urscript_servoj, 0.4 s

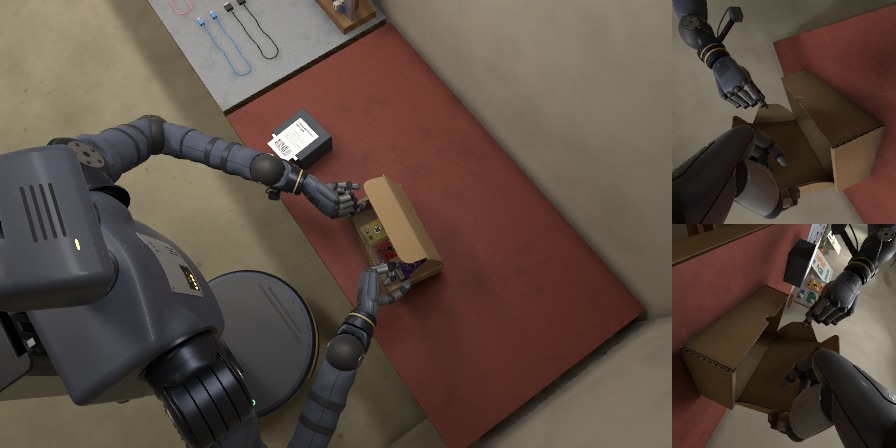R joints -21 39 -8 131 20 -24 -66, 468 -227 139, 92 -23 -32, 24 97 -1, 17, tips 15 24 125, 15 69 125, 6 43 74, -10 40 66, -21 39 60. L joints 27 34 -57 114 27 -24 -64, 512 -17 138, 91 -27 -33, 28 96 0, 17, tips 15 -24 124, 15 -69 125, 6 -43 75, -10 -40 66, -21 -39 60. Torso joints 714. Base. Camera 263 -318 1115, 16 27 -95, 80 -60 -4
servoj([-0.3687, 0.6746, -0.1352, 2.2886, 0.3512, -0.4203, -1.1593]) # right
rq_move(210) # right
set_thumb([0.015, 0.024, 0.125]) # right
set_index([0.015, 0.069, 0.125]) # right
set_middle([0.006, 0.043, 0.074]) # right
set_ring([-0.010, 0.040, 0.066]) # right
set_little([-0.021, 0.039, 0.060]) # right
servoj([0.4680, 0.5937, -0.9955, 1.9897, 0.4773, -0.4216, -1.1207]) # left
rq_move(211) # left
set_thumb([0.015, -0.024, 0.124]) # left
set_index([0.015, -0.069, 0.125]) # left
set_middle([0.006, -0.043, 0.075]) # left
set_ring([-0.010, -0.040, 0.066]) # left
set_little([-0.021, -0.039, 0.060]) # left
set_torso([0.714])
set_base([0.000, 0.000, 0.0000])

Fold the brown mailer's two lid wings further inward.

servoj([-0.2536, 0.7724, -0.1388, 2.2604, 0.5243, -0.5174, -1.1275]) # right
rq_move(218) # right
set_thumb([0.016, 0.027, 0.125]) # right
set_index([0.015, 0.068, 0.125]) # right
set_little([-0.021, 0.039, 0.059]) # right
servoj([0.6762, 0.6245, -1.1096, 1.9242, 0.7273, -0.4514, -1.1417]) # left
rq_move(216) # left
set_thumb([0.015, -0.026, 0.124]) # left
set_index([0.015, -0.068, 0.125]) # left
set_ring([-0.010, -0.040, 0.065]) # left
set_base([0.000, 0.000, -0.0001])
